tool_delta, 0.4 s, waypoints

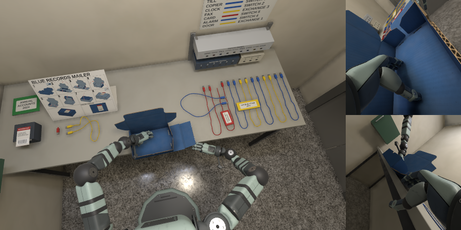R 147 1240 238, -62 76 18, -73 -65 21, 59, tips 12 3 104, 17 75 106, 4 75 105, -10 76 102. L -172 1221 290, 2 100 3, -80 4 -60, 81, tips 13 11 102, 18 -89 104, 3 -90 105, -11 -90 103. Base. Camera 2084, 0 94 35, 100 0 0

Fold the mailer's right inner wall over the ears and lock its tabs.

R482569474512512485501t500500500i500500500m498502500r500500500 L502504513498501501490t497495501i500500500m501508501r500500500 B500500500
